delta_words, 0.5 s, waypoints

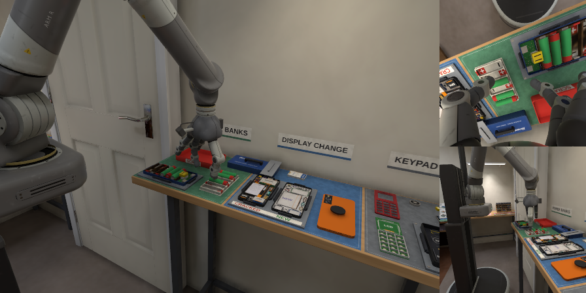R -41 346 743, -1 100 2, -61 -2 79, 74, tips 0 -50 176, 30 125 156, 0 48 178, -30 116 165. Base. Camera 406, 1 35 94, 100 -2 0

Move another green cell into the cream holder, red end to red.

R left 85 up 3 away 27 cw 44 close 1t500500500i500500500m500500500r500508492 B500500500
